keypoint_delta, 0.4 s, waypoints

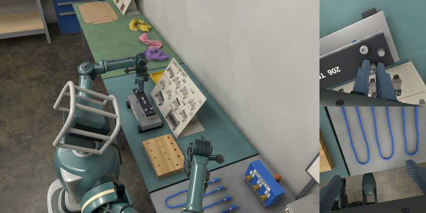R 173 893 533, 0 100 0, 40 0 -92, 110. L -65 992 1213, 0 100 0, 23 0 97, 12. Base. Camera 1140, 3 68 73, 100 -5 0

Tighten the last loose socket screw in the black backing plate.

R500500500 L501500500510500477488500521 B500500500
